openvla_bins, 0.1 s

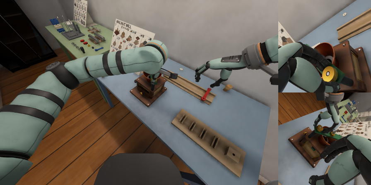R 246 -40 345, 1 59 80, -77 -51 39, 38, tips 12 14 104, 18 64 105, 4 64 105. L 76 -66 461, 0 60 80, -28 77 -57, 35, tips 13 -16 104, 18 -63 106, 3 -63 105. Base. Head 0 43. Camera 514, 0 -60 -80

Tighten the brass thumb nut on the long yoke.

128 128 128 128 128 128 120 128 128 128 128 128 128 128 128 128 128 128 128 128 127 127 109 128 128 128 128 128 128 128 128 128 128 128 128 128 128
